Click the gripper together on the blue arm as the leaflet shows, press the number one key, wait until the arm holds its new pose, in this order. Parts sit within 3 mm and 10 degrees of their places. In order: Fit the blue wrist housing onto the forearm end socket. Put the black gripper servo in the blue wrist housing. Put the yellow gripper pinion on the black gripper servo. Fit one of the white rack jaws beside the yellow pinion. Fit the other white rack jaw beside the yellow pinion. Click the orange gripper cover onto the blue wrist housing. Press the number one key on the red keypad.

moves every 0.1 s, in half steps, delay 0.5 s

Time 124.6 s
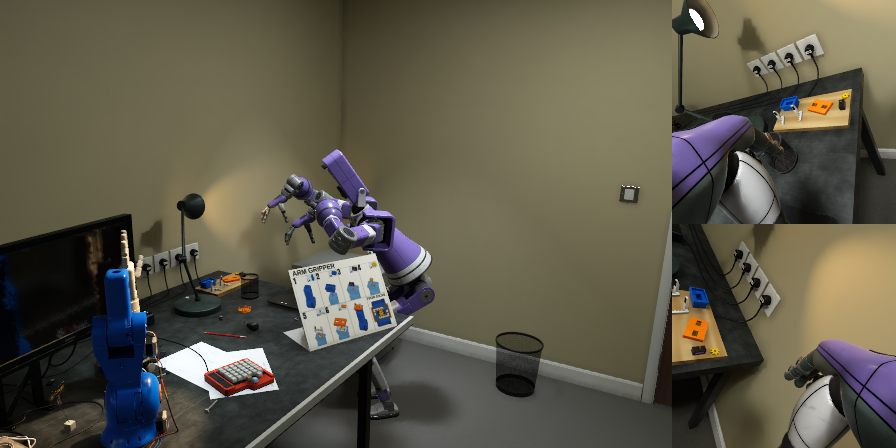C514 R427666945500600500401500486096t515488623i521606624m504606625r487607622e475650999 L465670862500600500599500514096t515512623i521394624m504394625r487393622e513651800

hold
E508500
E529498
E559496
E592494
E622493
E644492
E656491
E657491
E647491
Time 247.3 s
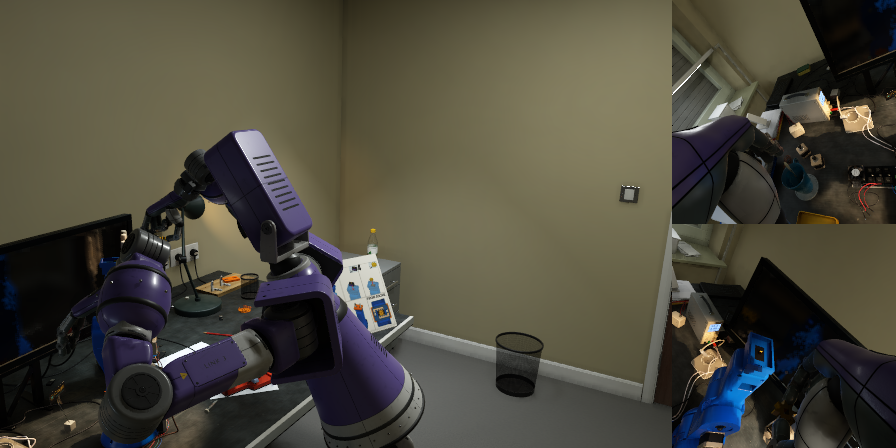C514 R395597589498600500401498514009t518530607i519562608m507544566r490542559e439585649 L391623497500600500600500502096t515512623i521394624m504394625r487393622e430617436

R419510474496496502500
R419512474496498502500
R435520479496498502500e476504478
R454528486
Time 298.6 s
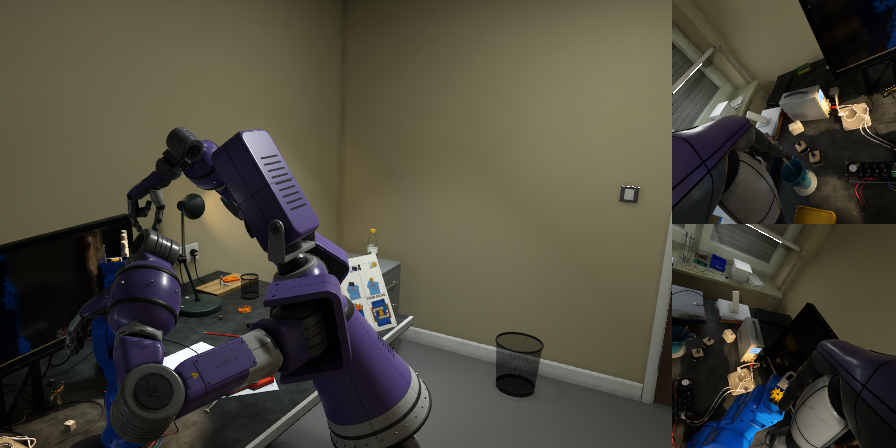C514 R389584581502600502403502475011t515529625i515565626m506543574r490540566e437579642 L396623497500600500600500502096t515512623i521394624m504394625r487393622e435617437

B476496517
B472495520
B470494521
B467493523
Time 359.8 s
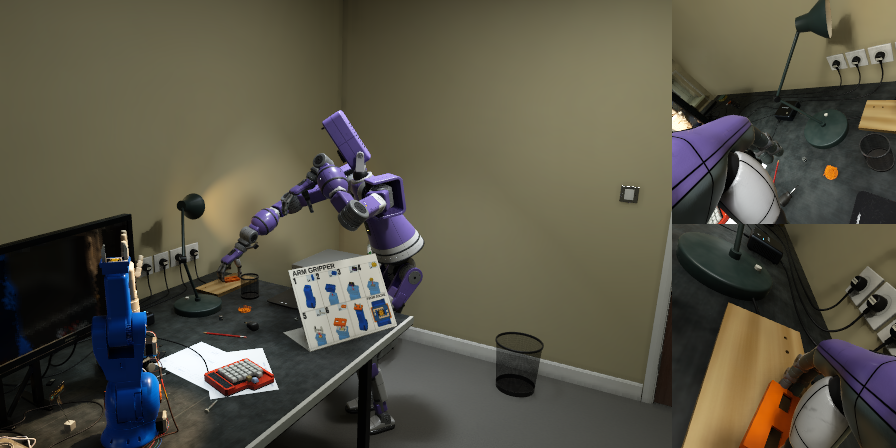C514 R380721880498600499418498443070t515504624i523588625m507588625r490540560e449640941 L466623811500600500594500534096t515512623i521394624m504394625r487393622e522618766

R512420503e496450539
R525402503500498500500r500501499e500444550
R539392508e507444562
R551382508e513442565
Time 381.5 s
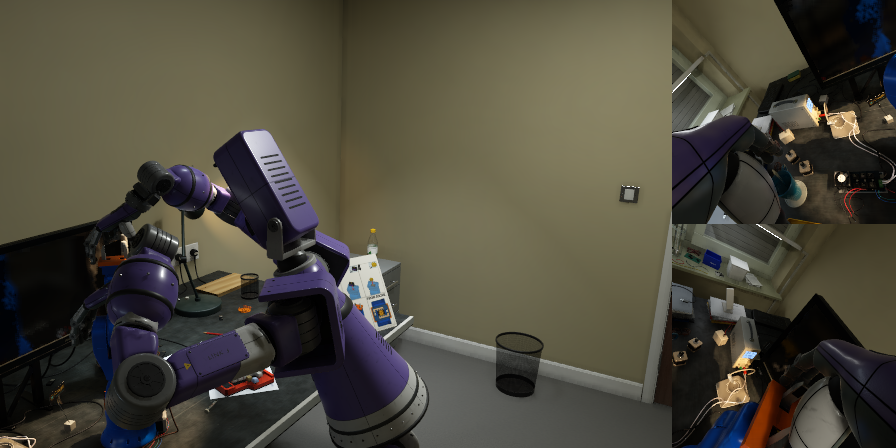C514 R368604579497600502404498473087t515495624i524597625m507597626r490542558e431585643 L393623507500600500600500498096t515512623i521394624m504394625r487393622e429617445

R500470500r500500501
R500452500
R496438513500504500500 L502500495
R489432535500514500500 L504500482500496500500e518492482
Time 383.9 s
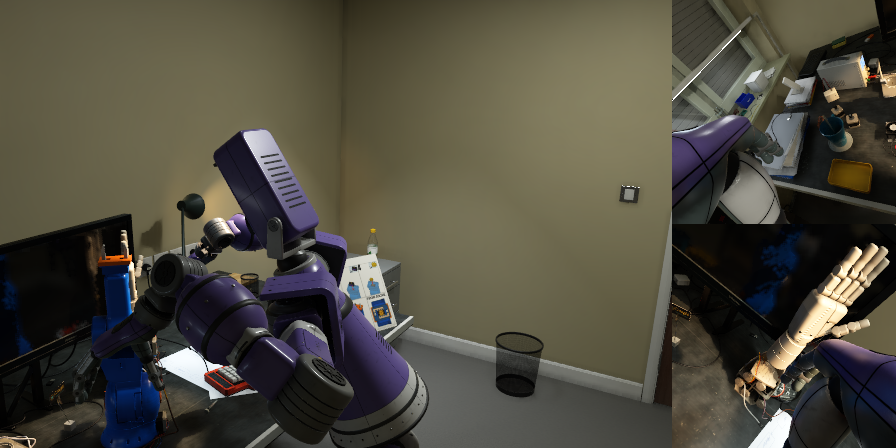C514 R398652633499600501406499535088t515496624i524598626m507599626r490540566e478611674 L418624458500600500598500518096t515512623i521394624m504394625r487393622e500606423

R563606557499524498500e541498492 L502504499
R557592554500524500500e531498495
R553586547500524500500e514498497
R544572538500522500500e498496501
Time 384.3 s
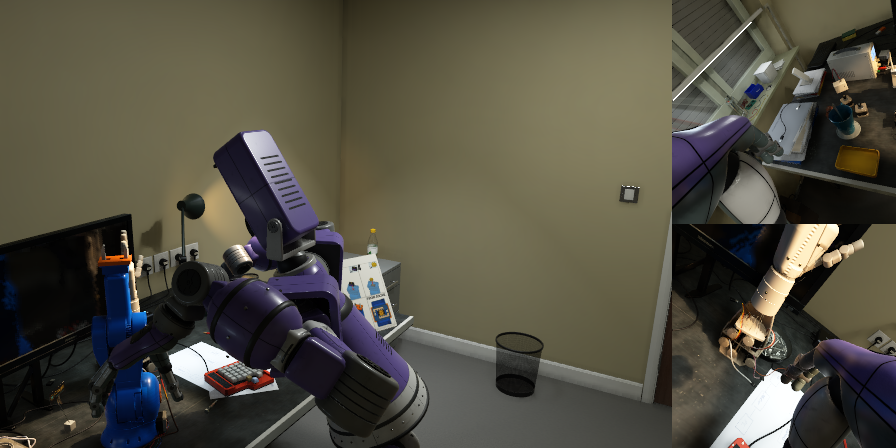C514 R412673644500600501413499550088t515496624i524598626m507599626r490540566e495616674 L427624450500600500597500523096t515512623i521394624m504394625r487393622e513607427

R534556532500520500500e486490503
R523540522500516500500e478490505
R514526513500512500500e482494505
Re492500502
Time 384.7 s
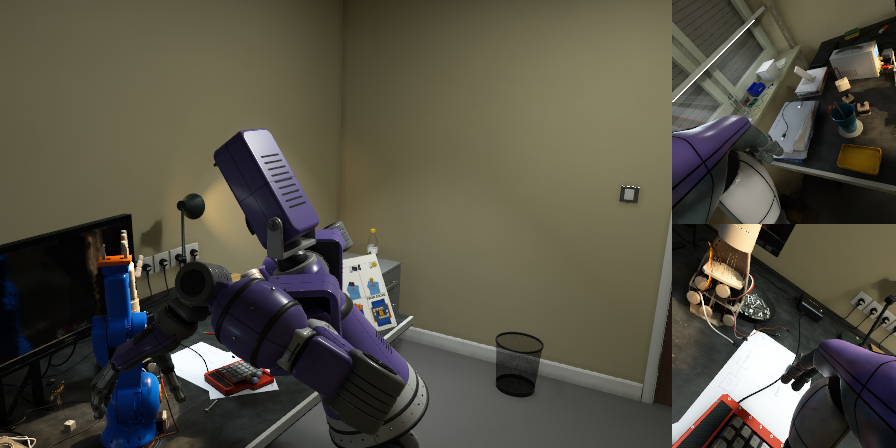C514 R424694656500600501423500564088t515496624i524598626m507599626r490540566e505616672 L428624450500600500597500523096t515512623i521394624m504394625r487393622e515606428

R501502502
hold
hold
Rt505503501i500503499
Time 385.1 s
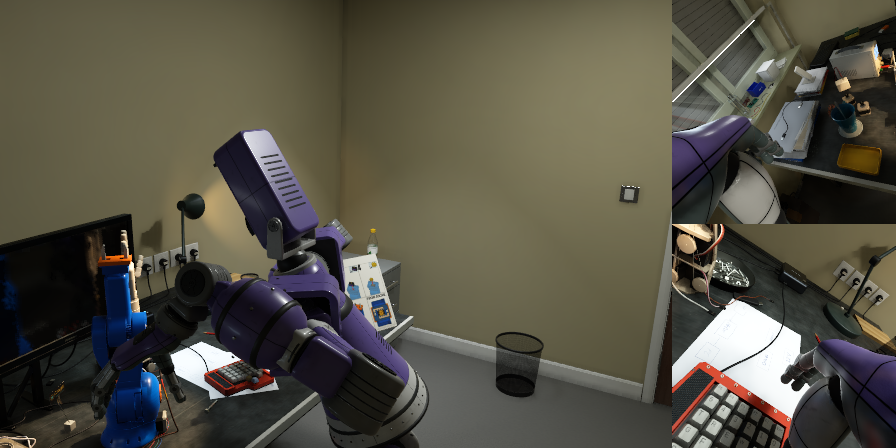C514 R431706662500600500433500574088t515496624i524598626m507599626r490540566e503615673 L428624450500600500597500523096t515512623i521394624m504394625r487393622e515606428

Rt531520501i500512496m500509500r500499507
Rt554548489i502531485m499523498r498508533
Rt553573469i502538476m498541487r495550553
Rt521584454i502529479m498543478r492594532
Rt492565460m499530480r492596499
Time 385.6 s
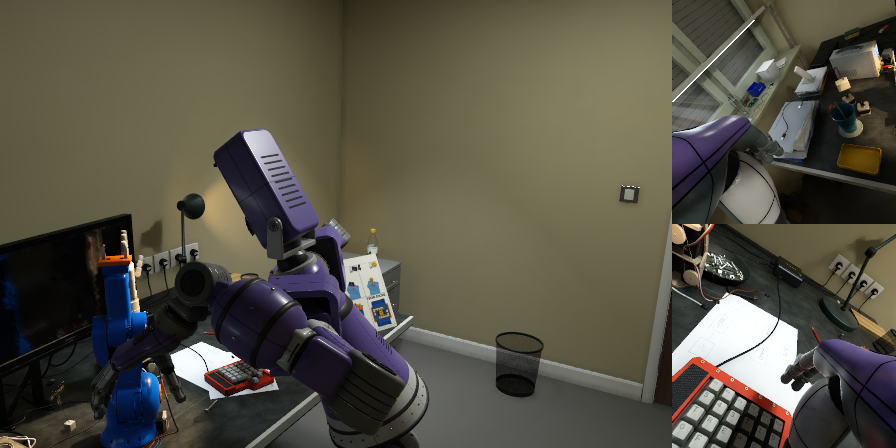C514 R432707663500600500435500576088t515496624i524598626m507599626r490540566e502615673 L428624450500600500597500523096t515512623i521394624m504394625r487393622e515606428

Rt481537476i501507492r498561478
Rt487512494i499501500m500503498r500521484
Rt495495505i493479518m499478516r502495503
Rt493479513i490445530m499431520r503450521
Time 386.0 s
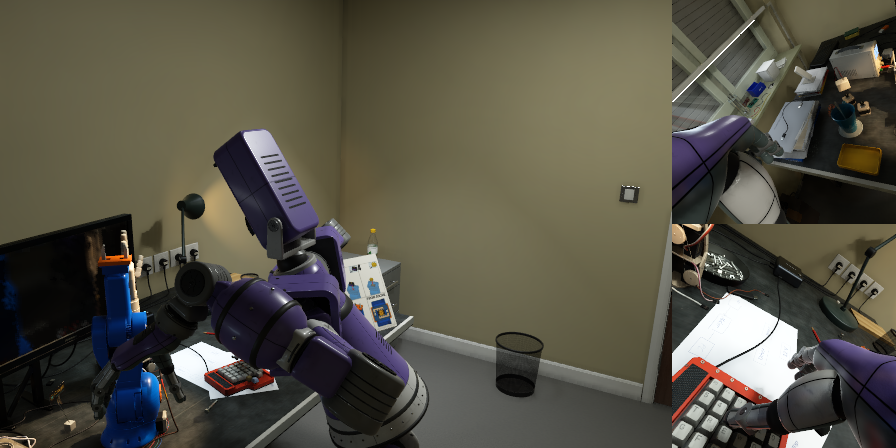C514 R432707663500600500435500576073t567537616i526626613m506622623r488548600e502615673 L428624450500600500597500524096t515512623i521394624m504394625r487393622e515606428

Rt482466512i492419524m501400488r506409501
Rt470456502i497429509m502417458r507410463
Rt471463493m504459455r505445451
Ri501483497
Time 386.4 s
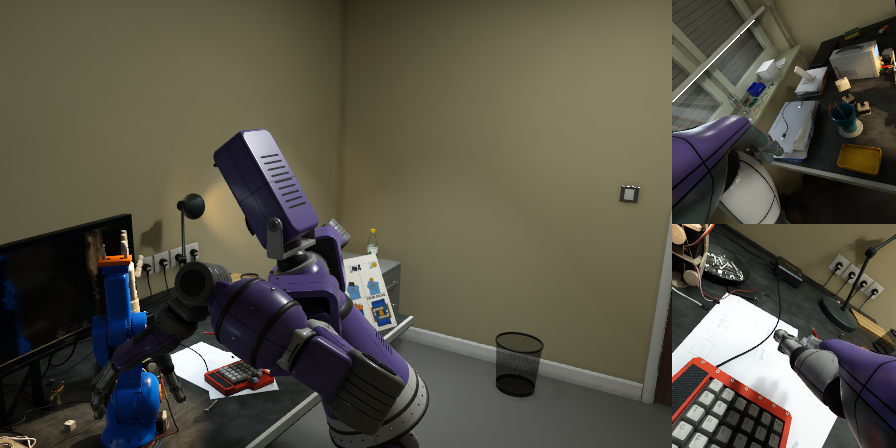C514 R432707663500600500435500576031t561601576i527642598m505651604r482643600e502615673 L428624450500600500597500524096t515512623i521394624m504394625r487393622e515606428

Rt490489495i501492498m500498493
Ri500495499m500500495r500500494
R500506500t497498499i500497499r500501495
R503518501
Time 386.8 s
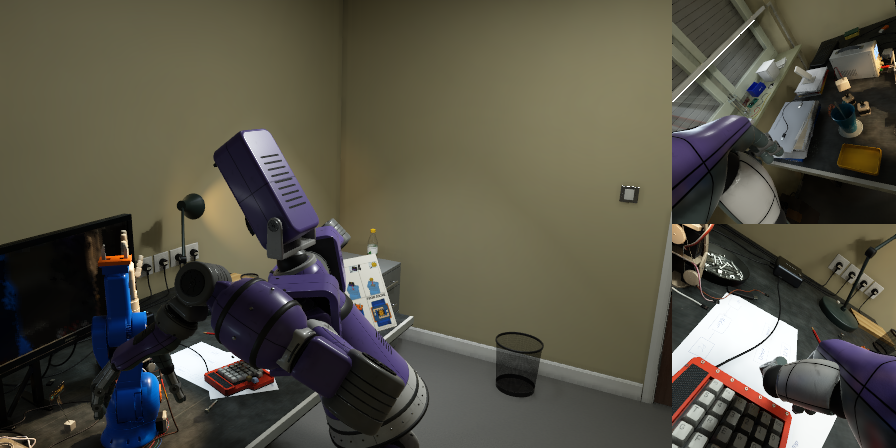C514 R432707663500600500435500576000t543570589i516567628m504552602r488555604e502615673 L428624450500600500597500524096t515512623i521394624m504394625r487393622e515606428

R503530501e470500502
R501536502e464502505
R501534502e467506506
R501524502e479504504
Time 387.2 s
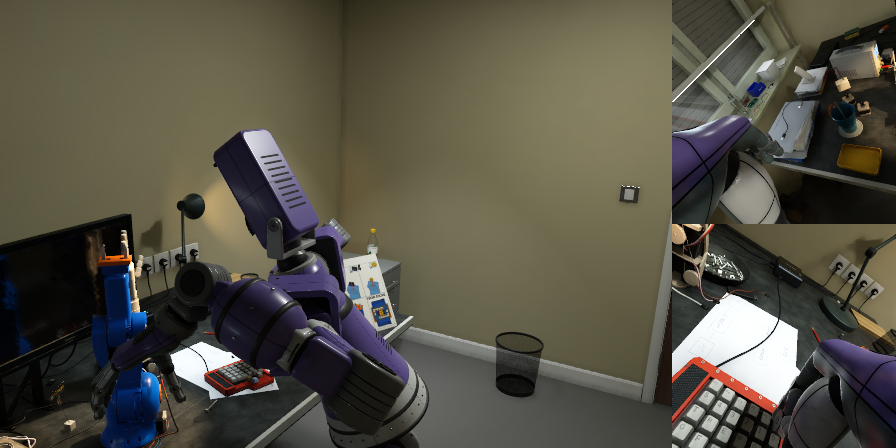C514 R432707663500600500435500576000t523546581i517549625m506543577r490539570e502615673 L428624450500600500597500524096t515512623i521394624m504394625r487393622e515606428

R501512502e487500502
hold
hold
hold
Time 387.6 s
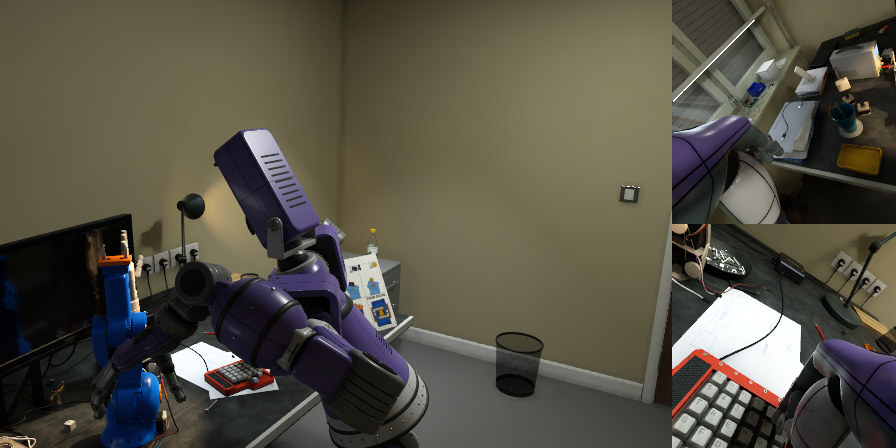C514 R432713663500600500435500576000t521544581i517547624m506544575r490540566e497615674 L428624450500600500597500524096t515512623i521394624m504394625r487393622e515606428

hold
hold
R500504500
R500506500
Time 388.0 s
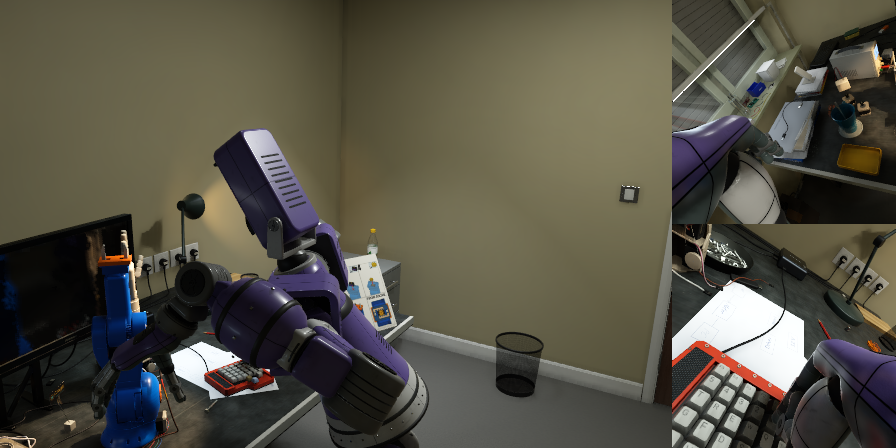C514 R432716664500600500435500576000t521544581i517547624m506544575r490540566e494615674 L428624450500600500597500523096t515512623i521394624m504394625r487393622e515606428

R500508500
R500508500
R500508500
R500508500
R500508500
R502500499
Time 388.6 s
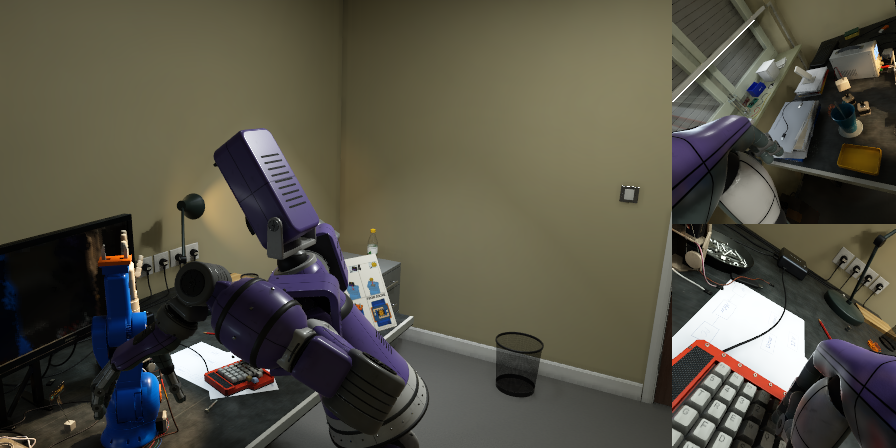C514 R432717664500600500435500576000t521544581i517547624m506544575r490540566e493616674 L428624450500600500597500524096t515512623i521394624m504394625r487393622e515606428

Ri500503501
hold
hold
Ri499503501
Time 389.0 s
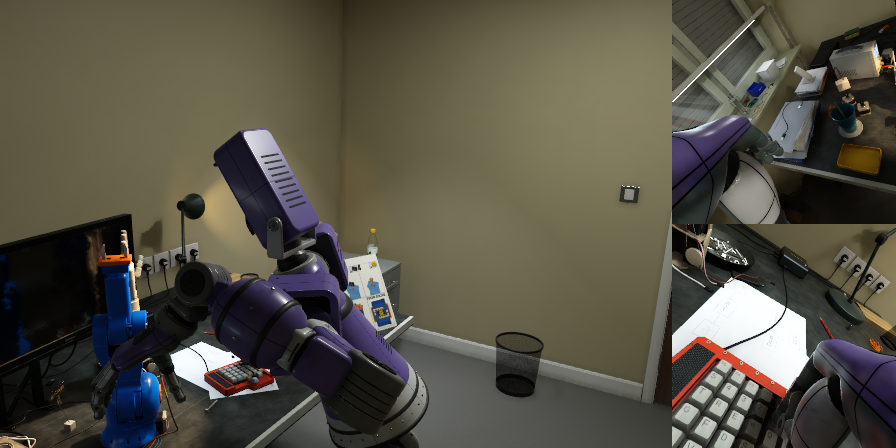C514 R432718664500600501435499576000t521544581i517546624m506544575r490540566e492616674 L428624450500600500597500524096t515512623i521394624m504394625r487393622e515606428

hold
R500498500
R500480500
R500460500
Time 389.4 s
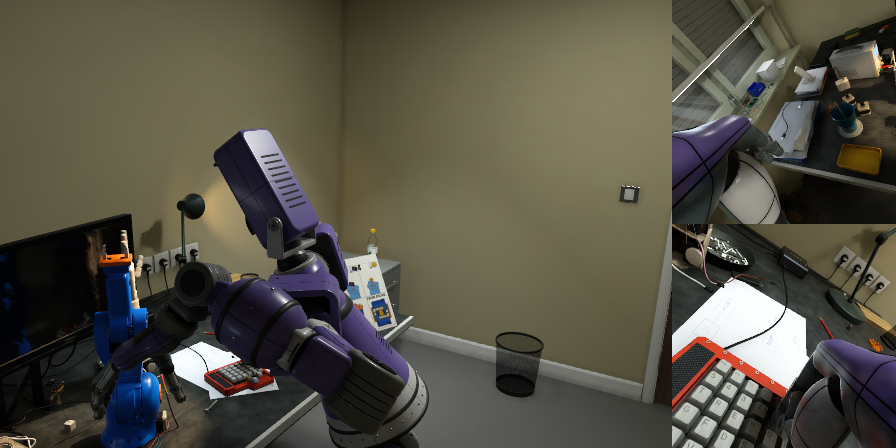C514 R432718664500600500435500576000t521544581i518547624m506544575r490540566e492616674 L428624450500600500597500524096t515512623i521394624m504394625r487393622e515606428

R500464500
R500484500i500499500
hold
Ri500498500
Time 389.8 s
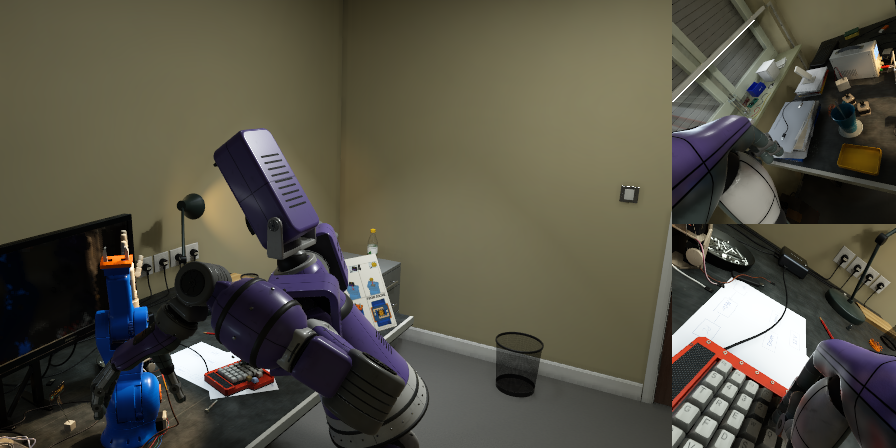C514 R432718664500600500435500576000t521544581i517548625m506544575r490540566e492616674 L428624449500600500597500524096t515512623i521394624m504394625r487393622e515606428

hold
R503482501
R505456504
R515436512
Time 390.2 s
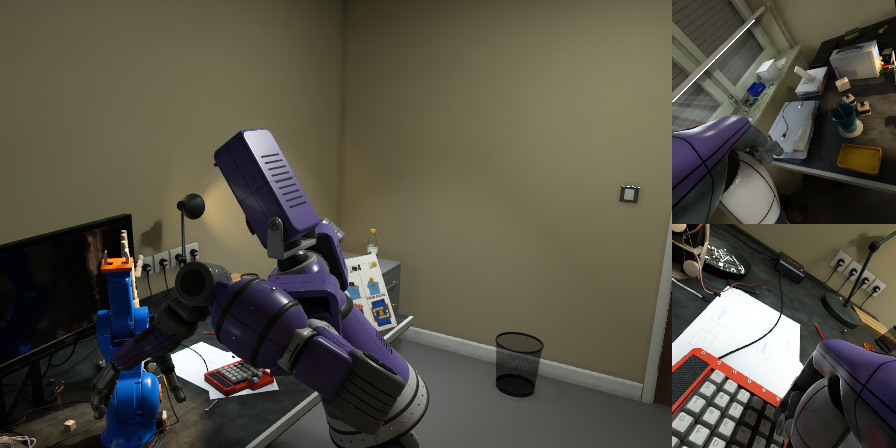C514 R433712664500600500435500576000t521544581i517549625m506544575r490540566e497614674 L428624449500600500597500524096t515512623i521394624m504394625r487393622e515606428

R524426521
R528430524e577470474
R527440522e569474473
R520456517
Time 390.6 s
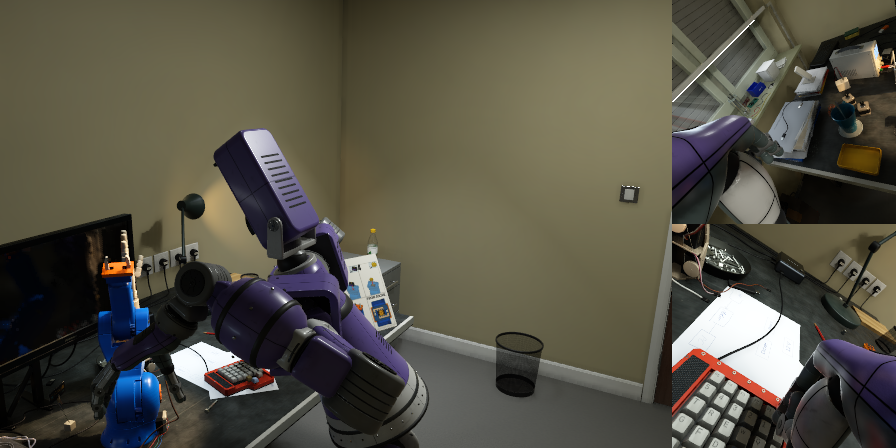C514 R433711664500600500435500576000t521544581i517547624m506544575r490540566e498613674 L428624450500600500597500524096t515512623i521394624m504394625r487393622e515606428

R514470511
R508482507
hold
hold
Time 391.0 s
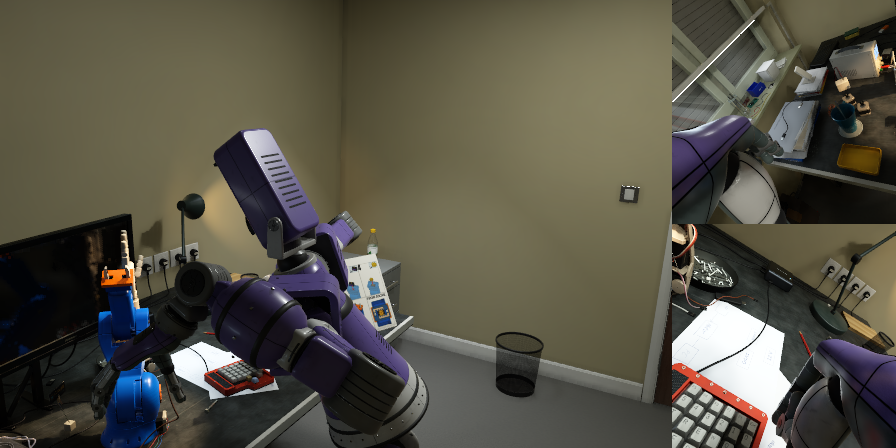C514 R437697667500600500435500576000t521544581i517547624m506544575r490540566e513607670 L428624450500600500597500524096t515512623i521394624m504394625r487393622e515606428

hold
Ri500502501
Rt500500509i499511503m500500505r500499501
Rt498491530i499529505m499504523r500498515
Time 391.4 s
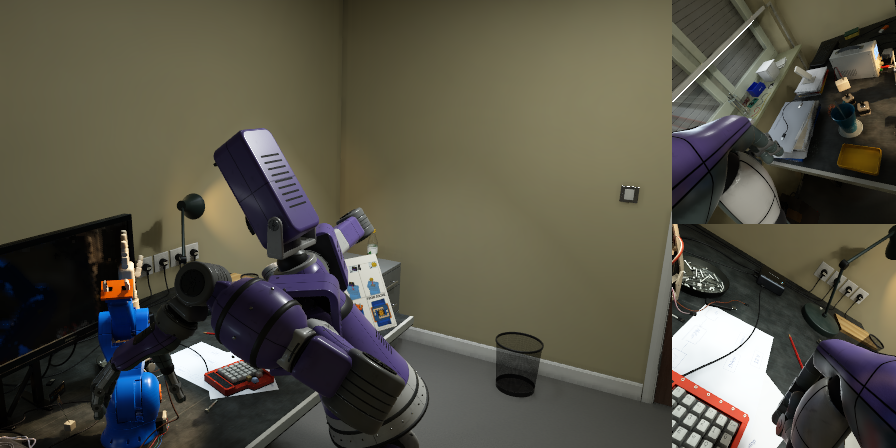C514 R440689670500600500435500576000t521544581i517547624m506544575r490540566e520604666 L428624450500600500597500524096t515512623i521394624m504394625r487393622e515606428

Rt495467542i501545502m498526543r498512541
Rt495449533i503542498m498551544r497550553
Rt496454515i505529496m498558527r497566539
Rt498471501i503519496m500535508r499555515
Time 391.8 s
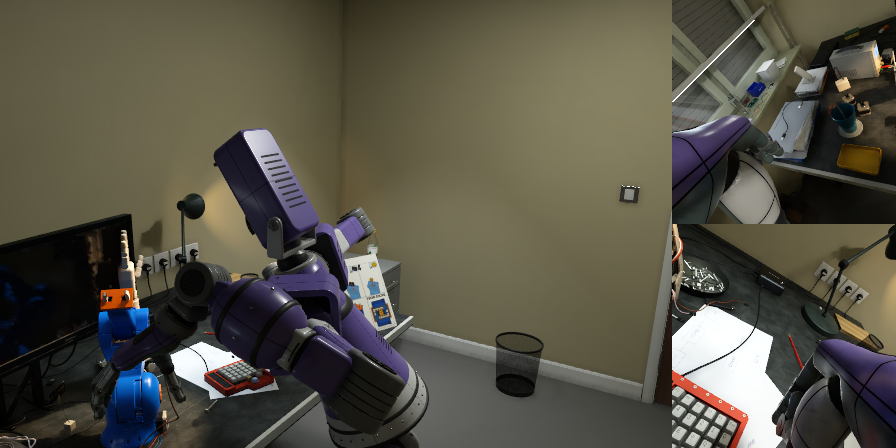C514 R440689670500600500435500576000t521544581i517547624m506544575r490540566e520604666 L428624450500600500597500524096t515512623i521394624m504394625r487393622e515606428

Rt499488498i502512497m500519500r501522500
Rt500495499r501509498
hold
Rm500501500
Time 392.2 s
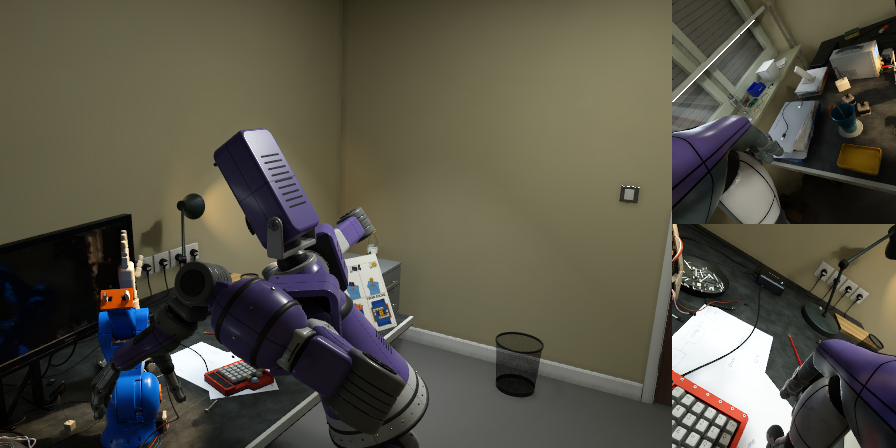C514 R440689670500600500435500576044t517517622i518587628m504565617r488551607e520604666 L428624450500600500597500524096t515512623i521394624m504394625r487393622e515606428

hold
hold
hold
hold
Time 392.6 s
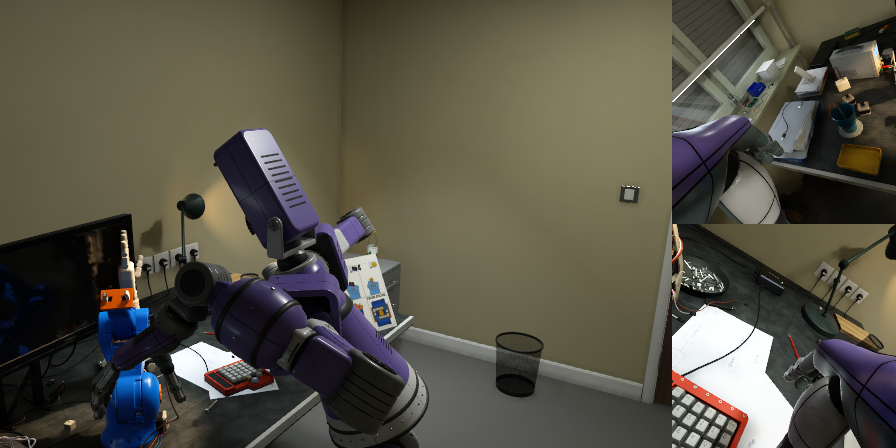C514 R440689670500600500435500576096t515489623i521605625m504605625r488603622e520604666 L428624450500600500597500524096t515512623i521394624m504394625r487393622e515606428

hold
hold
hold
hold
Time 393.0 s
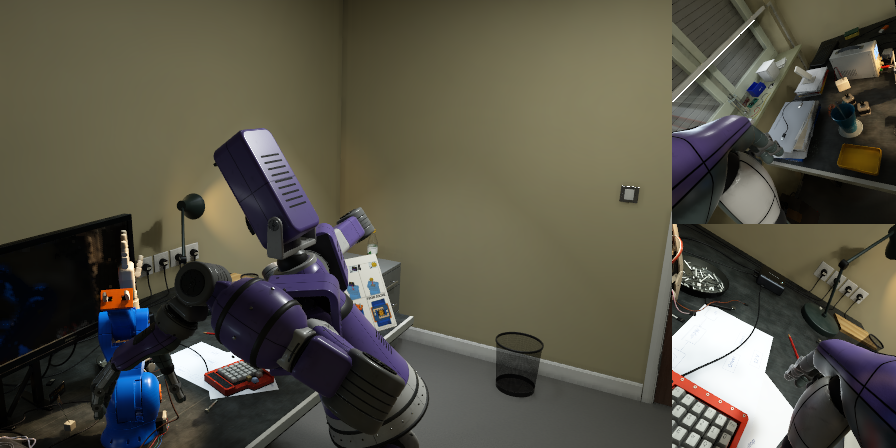C514 R440689670500600500435500576096t515488623i521606624m504606625r488607621e520604666 L428624450500600500597500524096t515512623i521394624m504394625r487393622e515606428

hold
hold
hold
hold
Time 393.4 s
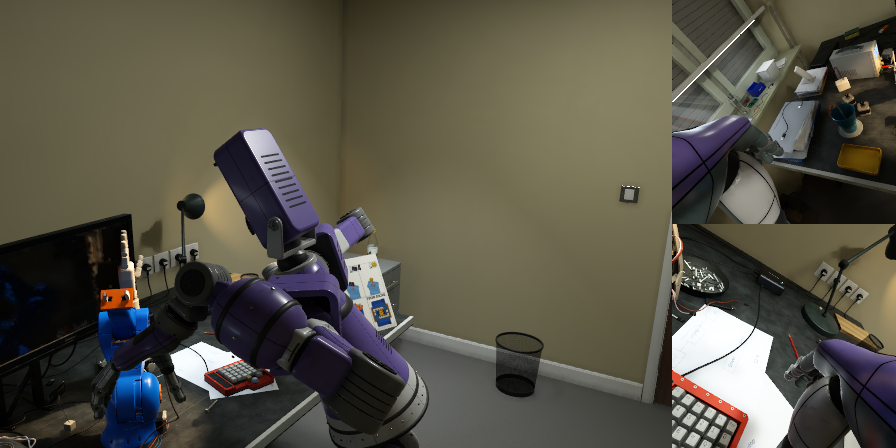C514 R440689670500600500435500576096t515488623i521606624m504606625r488607621e520604666 L428624450500600500597500524096t515512623i521394624m504394625r487393622e515606428

hold
hold
hold
hold
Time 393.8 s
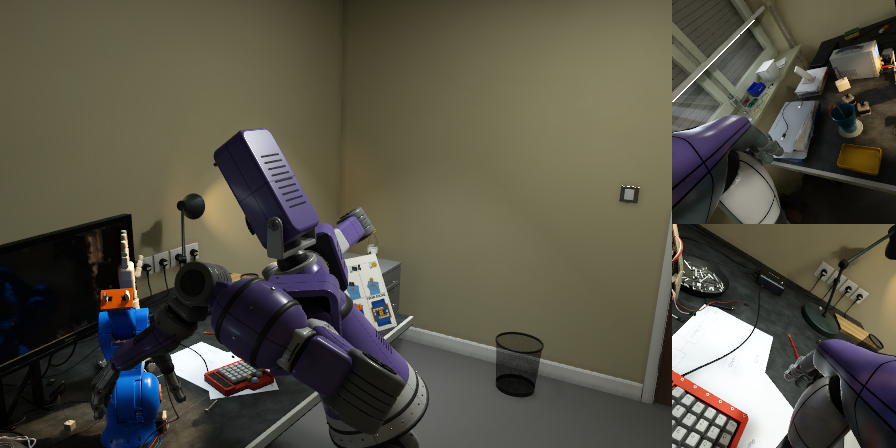C514 R440689670500600500435500576096t515488623i521606624m504606625r488607621e520604666 L428624450500600500597500524096t515512623i521394624m504394625r487393622e515606428

hold
hold
hold
hold
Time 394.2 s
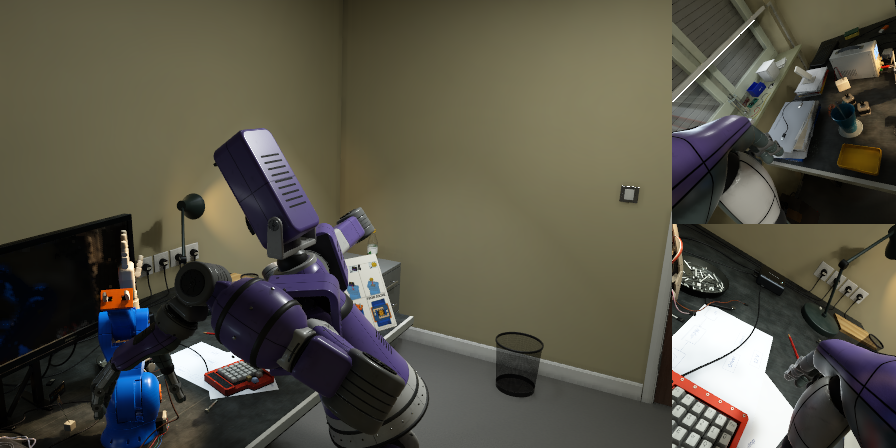C514 R440689670500600500435500576096t515488623i521606624m504606625r488607621e520604666 L428624450500600500597500524096t515512623i521394624m504394625r487393622e515606428

hold
hold
hold
hold
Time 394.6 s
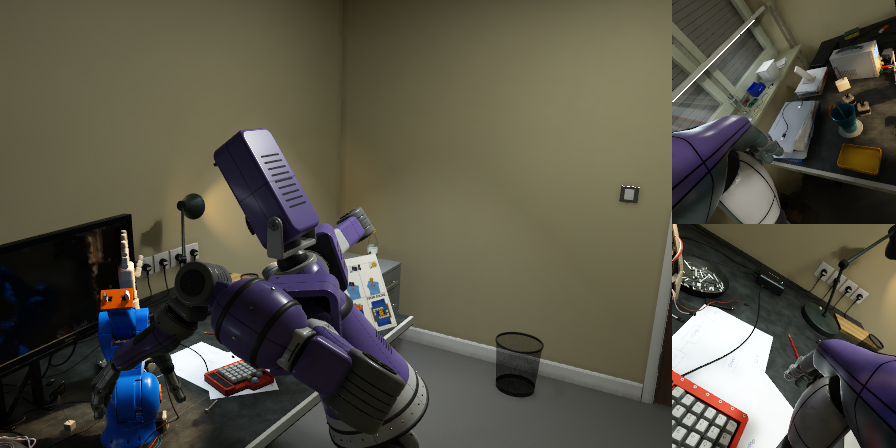C514 R440689670500600500435500576096t515488623i521606624m504606625r488607621e520604666 L428624450500600500597500524096t515512623i521394624m504394625r487393622e515606428

hold
hold
hold
hold
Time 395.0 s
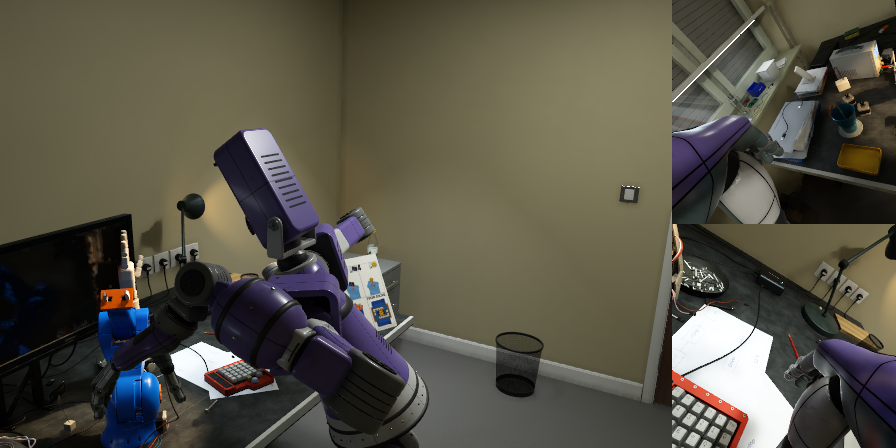C514 R440689670500600500435500576096t515488623i521606624m504606625r488607621e520604666 L428624450500600500597500524096t515512623i521394624m504394625r487393622e515606428

hold
hold
hold
hold
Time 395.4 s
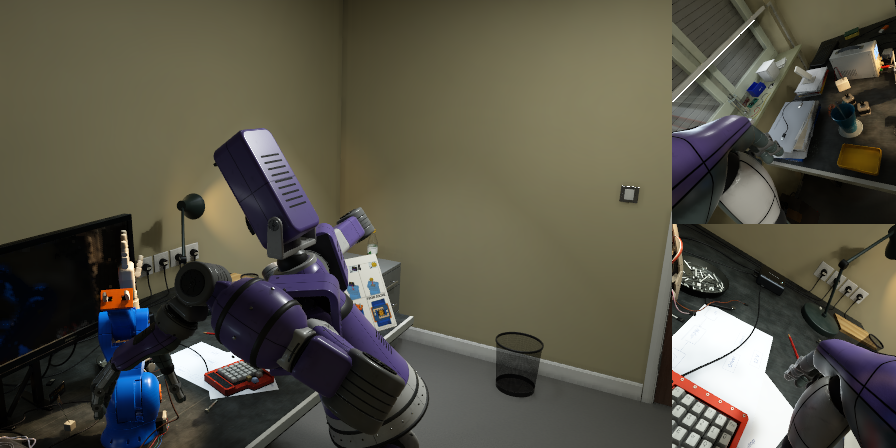C514 R440689670500600500435500576096t515488623i521606624m504606625r488607621e520604666 L428624450500600500597500524096t515512623i521394624m504394625r487393622e515606428

hold
hold
hold
hold
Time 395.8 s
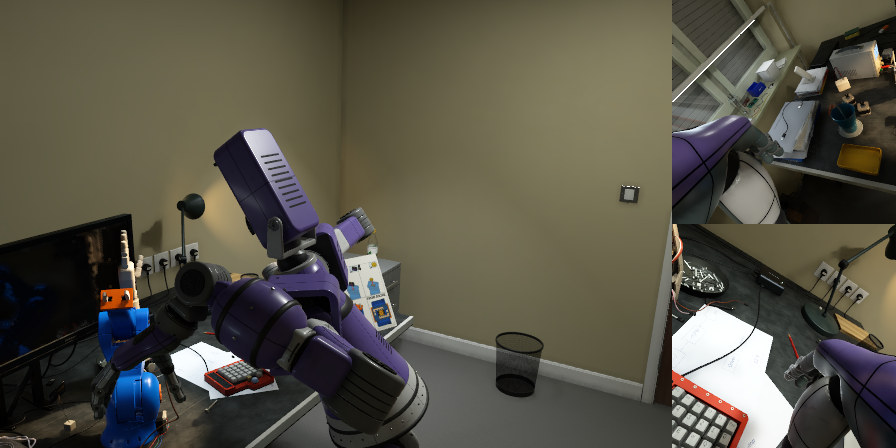C514 R440689670500600500435500576096t515488623i521606624m504606625r488607621e520604666 L428624450500600500597500524096t515512623i521394624m504394625r487393622e515606428

hold
hold
hold
hold
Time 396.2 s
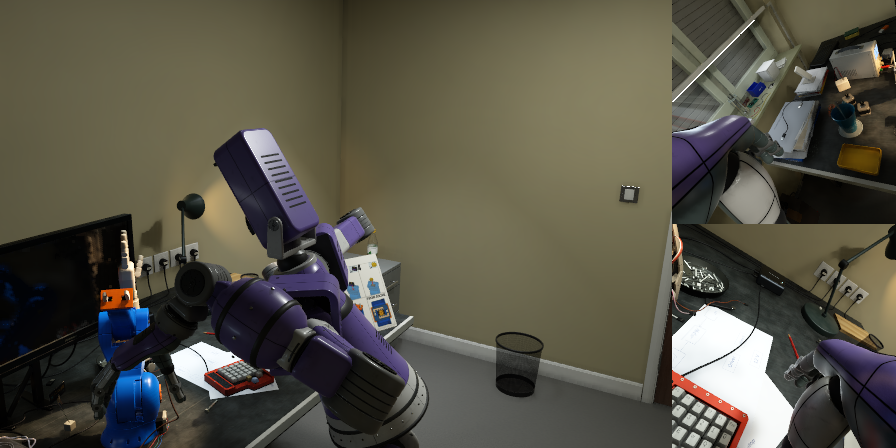C514 R440689670500600500435500576096t515488623i521606624m504606625r488607621e520604666 L428624450500600500597500524096t515512623i521394624m504394625r487393622e515606428

hold
hold
hold
hold
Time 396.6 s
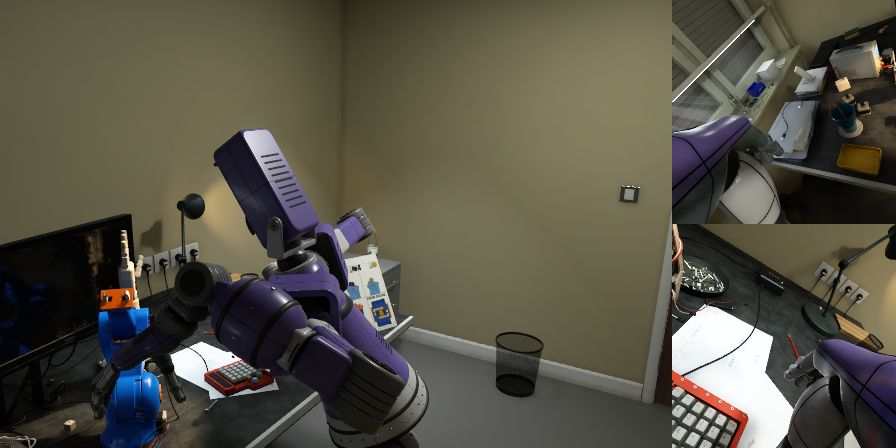C514 R440689670500600500435500576096t515488623i521606624m504606625r488607621e520604666 L428624450500600500597500524096t515512623i521394624m504394625r487393622e515606428

done
